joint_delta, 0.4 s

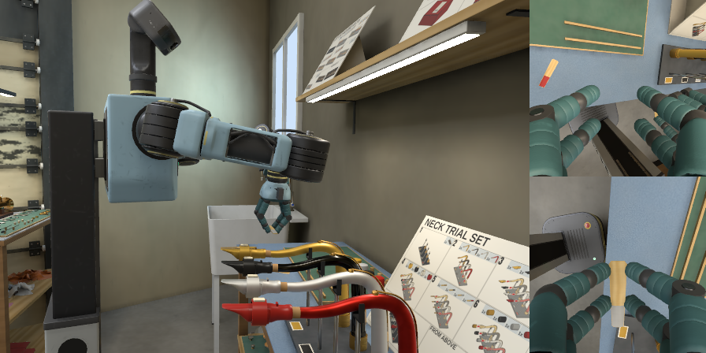R joints 78 22 -84 102 84 -87 87, 405 9 202, -7 12 -99, 99 -14 -8, 12, tips 18 -14 131, 19 14 131, -19 14 131, -19 -14 131. L joints 70 53 -63 100 -81 80 -57, 499 149 278, 5 -49 -87, -20 -86 47, 34, tips 18 25 131, 19 -24 132, -19 -25 131, -19 25 131. Torso joints 822. Base. Camera -60 -1025 427, 39 92 -7, 92 -39 1

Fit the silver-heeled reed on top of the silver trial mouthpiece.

R527429528554570452199488t500504499i500493497m500494498r500505498 L501490497513496499514501t500500500i500500500m500500500r500500500 B500500500
